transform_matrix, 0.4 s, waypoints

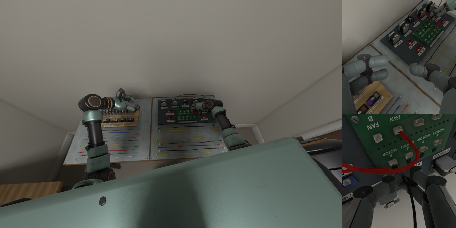R 564 -299 58, 51 25 -82, 25 87 42, 0, tips 0 -2 144, 12 7 147, -12 2 146. L 550 99 268, 37 -65 -67, -87 -50 0, 29, tips 0 23 129, 12 -22 130, -12 -23 130. Base. Camera 116 -14 812, 50 -11 -86, -22 -98 0
right matrix: -0.824 0.249 0.510 0.564 0.417 0.875 0.247 -0.299 -0.384 0.416 -0.824 0.058; gripper: 0.000; thumb: 0.000 -0.002 0.144; index: 0.012 0.007 0.147; middle: -0.012 0.002 0.146
left matrix: 0.330 -0.869 0.370 0.550 -0.582 -0.496 -0.645 0.099 0.744 -0.002 -0.669 0.268; gripper: 0.029; thumb: 0.000 0.023 0.129; index: 0.012 -0.022 0.130; middle: -0.012 -0.023 0.130
base: 0.000 0.000 0.000

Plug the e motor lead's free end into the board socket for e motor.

right matrix: -0.827 0.259 0.500 0.564 0.421 0.874 0.243 -0.298 -0.374 0.411 -0.831 0.063; thumb: 0.000 0.006 0.140; index: 0.012 -0.006 0.142; middle: -0.012 -0.004 0.143
left matrix: 0.331 -0.869 0.369 0.551 -0.582 -0.496 -0.644 0.098 0.743 -0.002 -0.670 0.268; middle: -0.012 -0.023 0.131
